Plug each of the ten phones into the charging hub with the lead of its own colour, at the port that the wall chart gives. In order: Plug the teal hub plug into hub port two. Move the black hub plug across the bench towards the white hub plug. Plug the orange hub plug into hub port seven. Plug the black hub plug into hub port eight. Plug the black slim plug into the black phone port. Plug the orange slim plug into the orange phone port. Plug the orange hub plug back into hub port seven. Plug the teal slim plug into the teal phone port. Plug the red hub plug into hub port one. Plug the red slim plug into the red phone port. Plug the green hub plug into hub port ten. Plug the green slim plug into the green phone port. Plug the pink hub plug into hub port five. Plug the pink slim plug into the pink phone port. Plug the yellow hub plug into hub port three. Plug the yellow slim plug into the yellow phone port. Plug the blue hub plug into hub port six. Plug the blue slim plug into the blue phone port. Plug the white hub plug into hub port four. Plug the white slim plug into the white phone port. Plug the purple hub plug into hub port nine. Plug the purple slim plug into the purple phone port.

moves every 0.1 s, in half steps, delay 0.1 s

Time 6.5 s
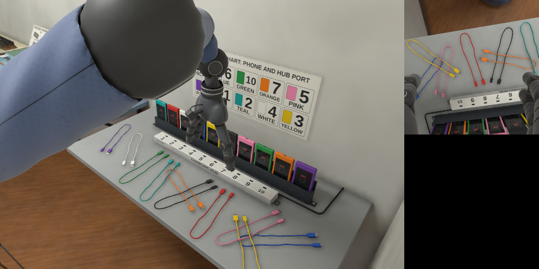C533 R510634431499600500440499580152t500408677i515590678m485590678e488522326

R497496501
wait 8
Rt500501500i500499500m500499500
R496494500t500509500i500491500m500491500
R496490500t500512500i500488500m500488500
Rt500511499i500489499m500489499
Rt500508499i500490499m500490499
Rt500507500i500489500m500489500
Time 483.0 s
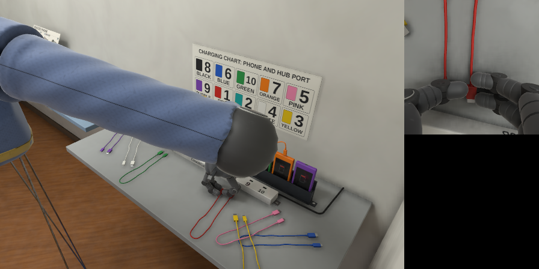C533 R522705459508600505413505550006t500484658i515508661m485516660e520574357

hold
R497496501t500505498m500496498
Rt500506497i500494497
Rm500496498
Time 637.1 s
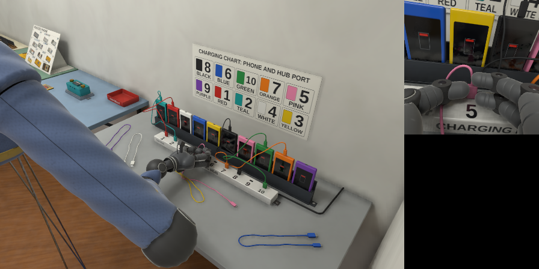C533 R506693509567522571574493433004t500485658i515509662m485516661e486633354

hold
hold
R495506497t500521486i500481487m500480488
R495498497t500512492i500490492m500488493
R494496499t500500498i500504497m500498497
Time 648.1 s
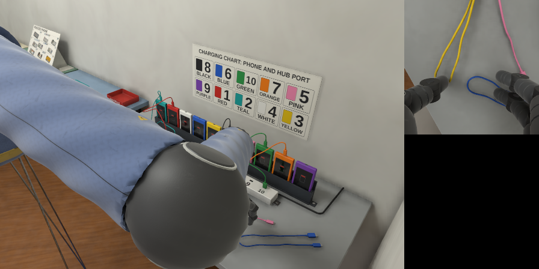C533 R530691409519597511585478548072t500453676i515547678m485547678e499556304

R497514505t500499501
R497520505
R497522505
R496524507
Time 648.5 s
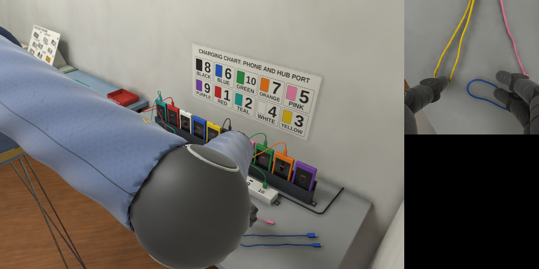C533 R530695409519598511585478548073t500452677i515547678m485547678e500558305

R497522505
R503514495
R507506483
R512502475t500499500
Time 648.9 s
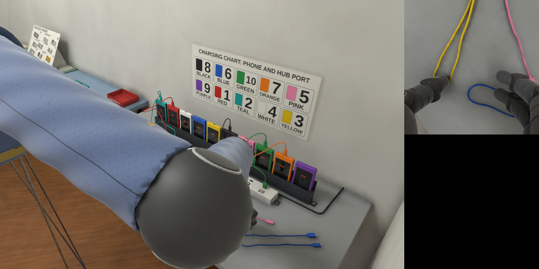C533 R530699410519598511585478548072t500452677i515547678m485547678e500560307

R515502469
R517502468t500498500
R518502471
R517500473t500497500
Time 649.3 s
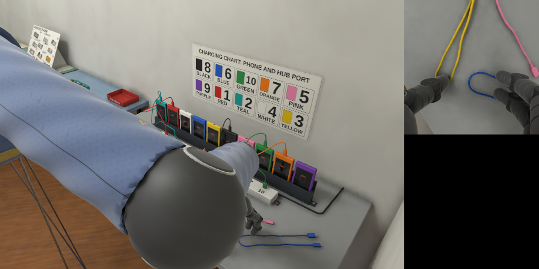C533 R534699404519598511585478548071t500453677i515547678m485547678e499558304

R518500471
R518500471
R518500471t500497500
R517500473
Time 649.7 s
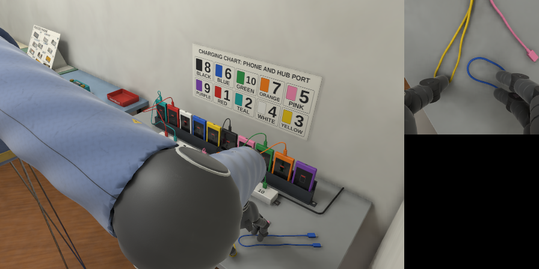C533 R538699399518598511585479548072t500452676i515547678m485547678e497556301

R518500471
R518500471
R515498472t500499501
R511488481
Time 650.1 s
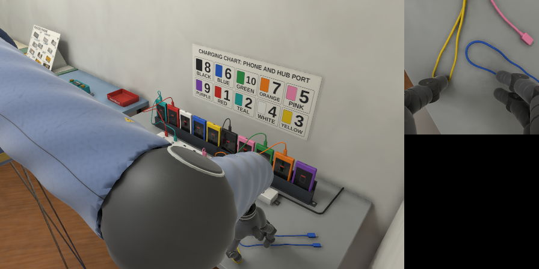C533 R542699393519598511585478548073t500451676i515547678m485547678e495554299

R504478489
R500468496
R496464498t500501500
R497466501
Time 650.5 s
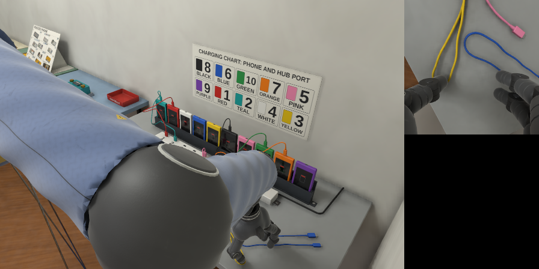C533 R544695391519597511585478548074t500450677i515547678m485547678e494551296

R497474501
R497484501t500501500
R497492501
hold
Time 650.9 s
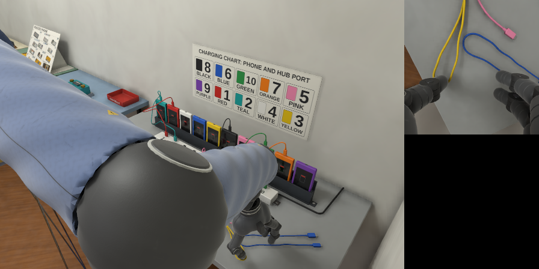C533 R543691391520597511585478548073t500451677i515547678m485547678e493549295

hold
R497506501
R497514501
R496522498
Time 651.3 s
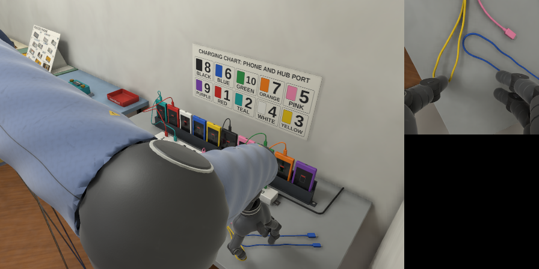C533 R544692391519597511585478548073t500452677i515547678m485547678e493550295

R496524500
R496526500
R498524499
R501516489
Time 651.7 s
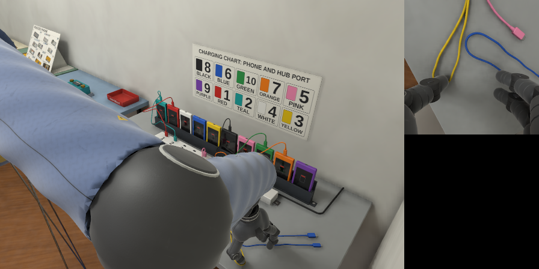C533 R543698391519598511585478548073t500452677i515547678m485547678e494552297

R503506479
R508504470
R509502466
R510502465
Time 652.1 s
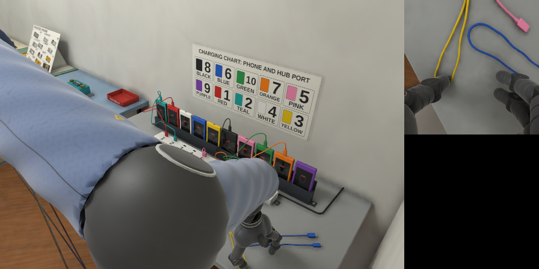C533 R545699387519598511585478548070t500454676i515547678m485547678e493552296

R510502465t500497500
R511502467t500496500
R513502468
R518500471t500495501
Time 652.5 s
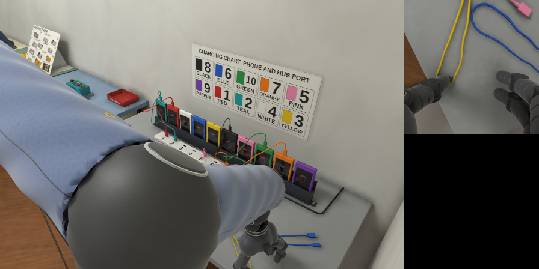C533 R547699381519598511585479548070t500454676i515547678m485547678e491549294

R522500473
R523502474t500496501
R523502474
R523502474
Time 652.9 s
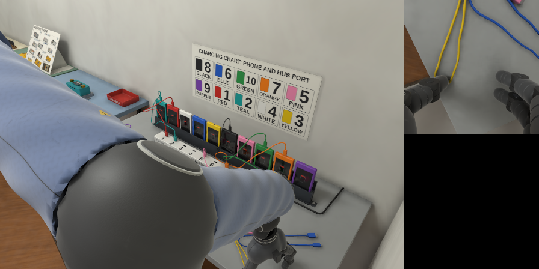C533 R552699375518598511585479548073t500452676i515547678m485547678e490548292

R522502476
R523502474
R523502474
R522502478t500499501
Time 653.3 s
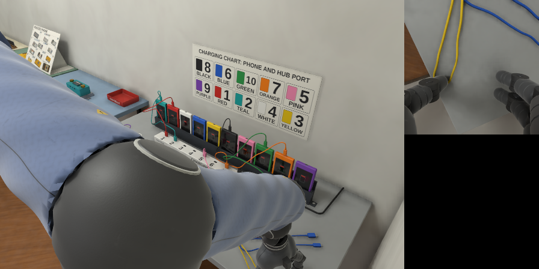C533 R557699371518598511585479548074t500451677i515547678m485547678e490547292

R518502480
hold
hold
Rt500500501
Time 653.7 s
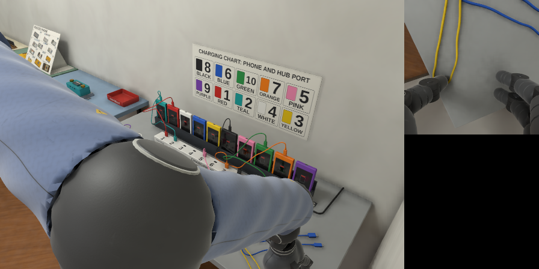C533 R560699368518598511585479548074t500451677i515547678m485547678e490547292

Rt500501500
R500504496
R504504493501496498500
R506504489501492498500
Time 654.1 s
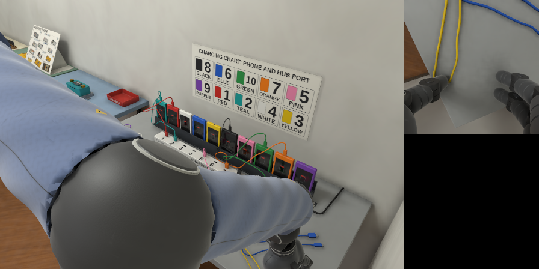C533 R560699368518598511585479548073t500451677i515547678m485547678e490547292

R508502490500488496500
R508502490500488496500
R508502490499490497500
R507502488501490498500
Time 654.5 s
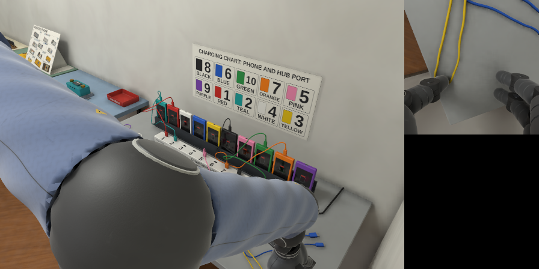C533 R562699366517598512581479554072t500452677i515547678m485547678e490547292

R509502489501488498500
R509502489499488497500
R508502490500488496500
R506502489502490496500
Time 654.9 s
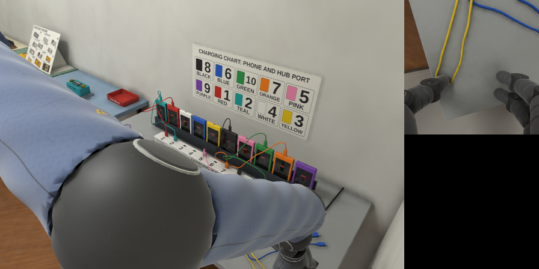C533 R565699365516598513577479560072t500453677i515547678m485547678e490547292

R506502489501490498500t500498500
R508502490499488497500
R508502490499488497500
R509502489501490498500t500497501
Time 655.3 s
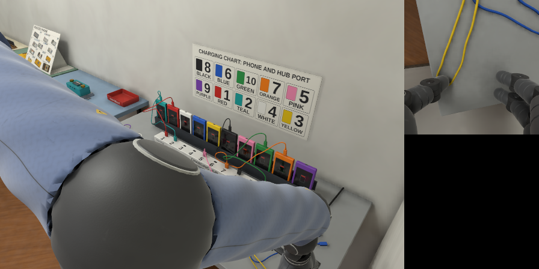C533 R566699363515598514573479565071t500453676i515547678m485547678e490547292

R509500489502490496500
R509500489502488496500
R506502489499488497500
R508502490499488497500
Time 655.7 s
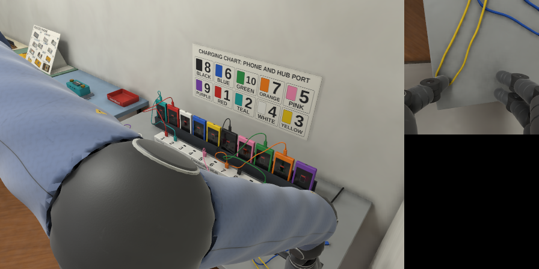C533 R568699361515598515568479570072t500453677i515547678m485547678e490547292

R508502490501488498500
R508502490501490498500t500497500
R508502490501490498500
R507502492502490496500t500496500
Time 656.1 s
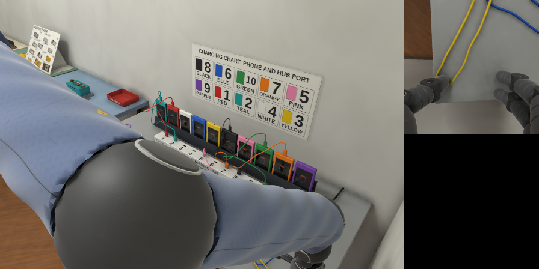C533 R570699360513598516563479575072t500453676i515547678m485547678e490548292

R504500493502492496500
Rt500497501
hold
Rt500497501
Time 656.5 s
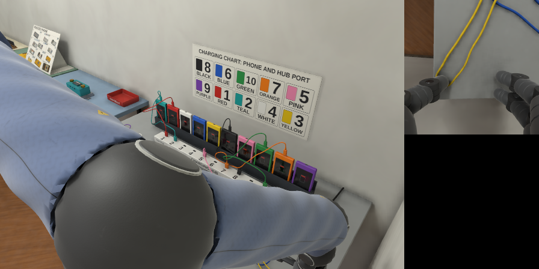C533 R571699359513598517560479577072t500452676i515547678m485547678e490548292

hold
R498500499
R496488498501500498500
R495474502501502498500
R487462520
R478462545501502498500t500501500
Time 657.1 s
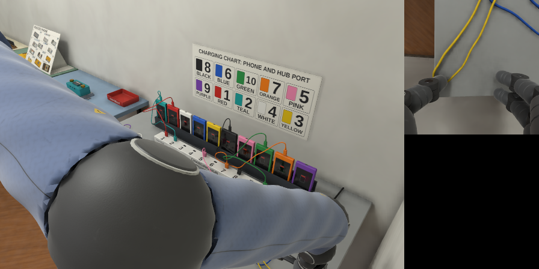C533 R571696359514598517560478577075t500449677i515547678m485547678e489546291

R466474570500502500500t500502499
R459486587
R456494597500502500500t500502500
R456500597t500501500
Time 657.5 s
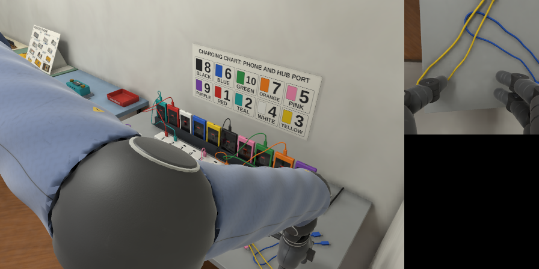C533 R564692374514598517561478576073t500451676i515547678m485547678e490546292

R457504590500502500500
R463506580500504500500
R472512555
R482518533
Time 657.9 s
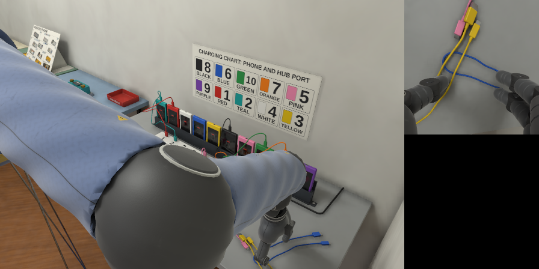C533 R556694392515598516563478575072t500452677i515547678m485547678e494552297

R491522516500502500500
R494522506
R497516501502504501500
R501508503
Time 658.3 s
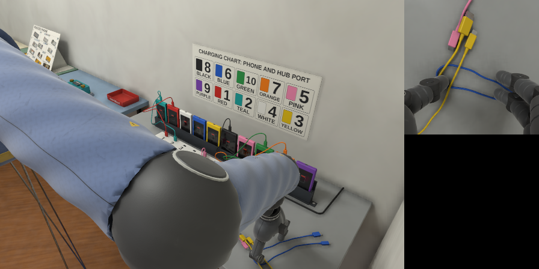C533 R555698395515598516564479574072t500452676i515547678m485547678e496556300

R509504509500502500500
R518502517501502498500
R527502522
R530502524501502498500
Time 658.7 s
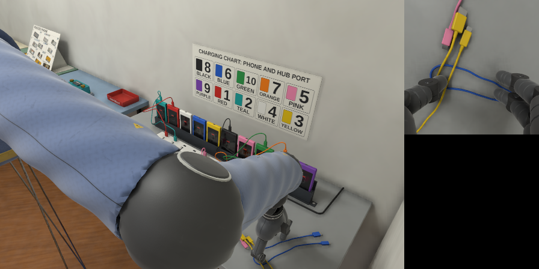C533 R558699397514598515566479572075t500450676i515547678m485547678e498558303

R532500525501504498500e516512525
R534500526t500505501
R535500524503502495500
R529500523502502496500t500505500
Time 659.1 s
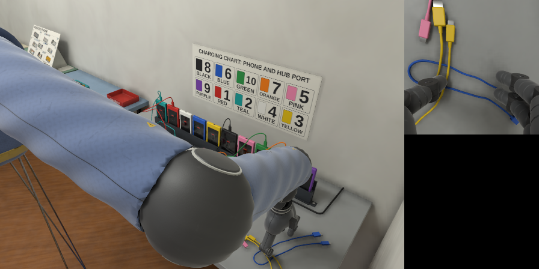C533 R564699401513598515567480571076t500449677i515547678m485547678e501561308

R531500522t500507500
R526496519502502496500
R517482511502504496500t500505500
R503468506t500503500
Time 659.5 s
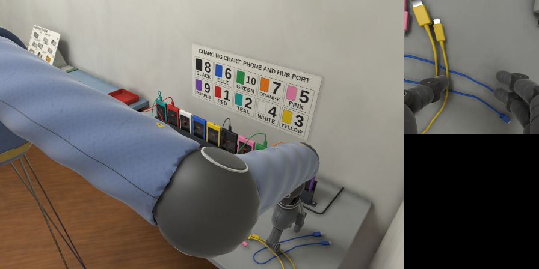C533 R570699405514598515568480570071t500454677i515547678m485547678e504564312

R483458511502502496500t500498500
R464462528501502498500
R447476546t500497500
R435490560500502500500
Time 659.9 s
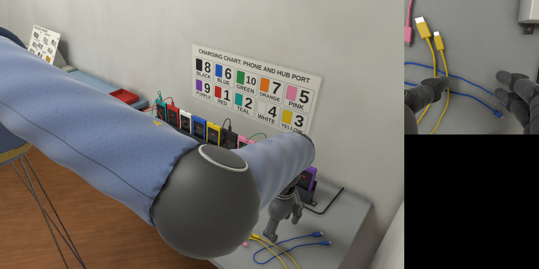C533 R566692409516598515569478569071t500453677i515547678m485547678e503562311

R430500564500504500500
R431506562
R441516549500502500500
R455522537500502500500e510518524
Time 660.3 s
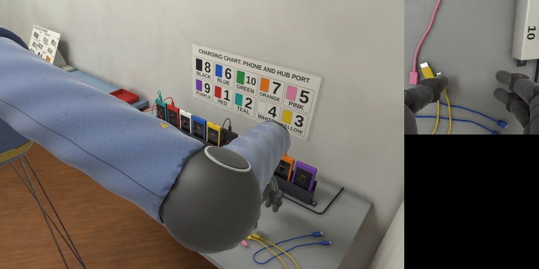C533 R553693422516598515571478567072t500452677i515547678m485547678e505565315

R473526519500502500500
R488524509500502500500
R490522501500502500500
R488512498500504500500
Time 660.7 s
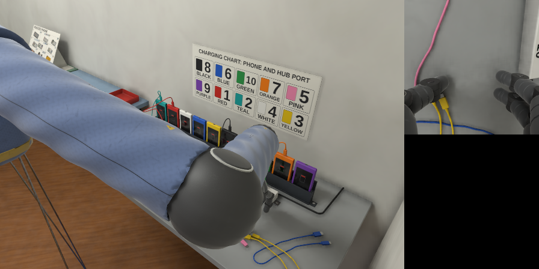C533 R548699426516598514572478566072t500452677i515547678m485547678e506568318

R479506493
R465504492
R457504490503502499500t500495501
R454504488503504499500t500493501
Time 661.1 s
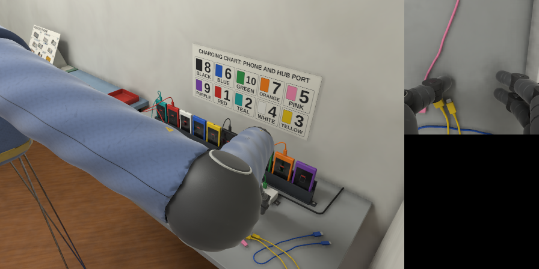C533 R544699425516598514573479565068t500457676i515547678m485547678e506569318

R450504486t500492501
R452504487500502500500t500491501
R452504487t500490501
R451504489501504498500t500489501
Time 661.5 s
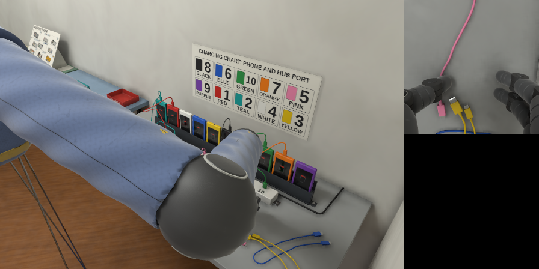C533 R535699422516598514574479563068t500456676i515547678m485547678e504568314

R448504492t500489501
R447504496t500488501
R447506501500502500500t500488501
R450506504500504500500
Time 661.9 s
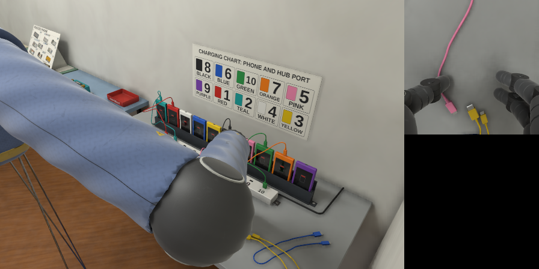C533 R526699421517598513575479562071t500454676i515547678m485547678e502567312

R449506510t500489502
R448506512503502499500
R447506514504502497500
R449508513502504496500e502510505
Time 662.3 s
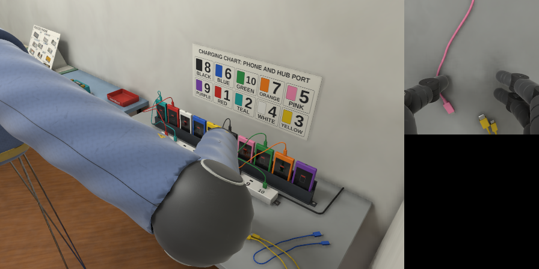C533 R516699423516598513577479561073t500452677i515547678m485547678e503569313

R451508514501504498500e504510509
R455510516503504499500e502510508
R461508513
R471502511504504497500
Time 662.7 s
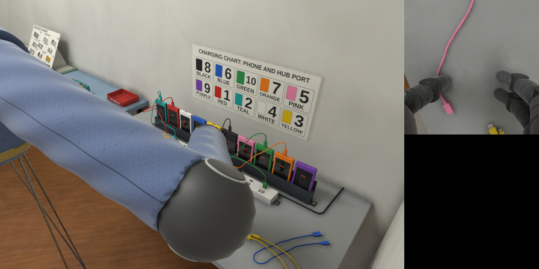C533 R508699425516598512578480559073t500452677i515547678m485547678e504570315

R483488506
R494472503502504496500
R503456499502504496500t500500499
R503450499501504498500t500507499
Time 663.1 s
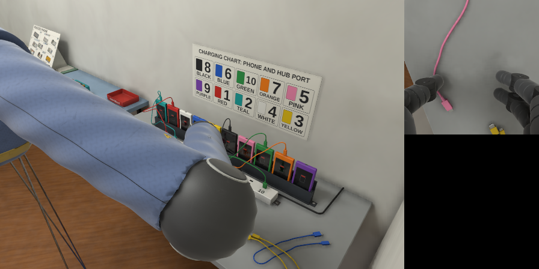C533 R506696426518598512579479558081t500443678i515547678m485547678e504571316

R500466500t500508499
hold
hold
hold
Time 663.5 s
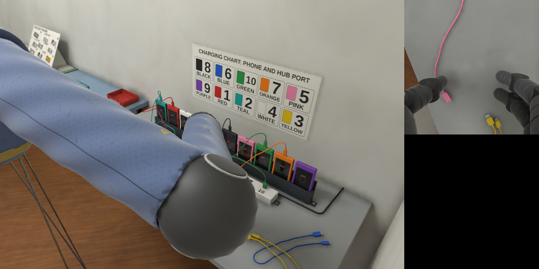C533 R506690426518598513579478557074t500451677i515547678m485547678e504568315

R498490499t500504495i500496494m500495494
R498482495500498500500t500509489i500488482m500487482
R503478479492488502500t500512484i500488483
R507480463484478505500t500511487i500490489m500490489
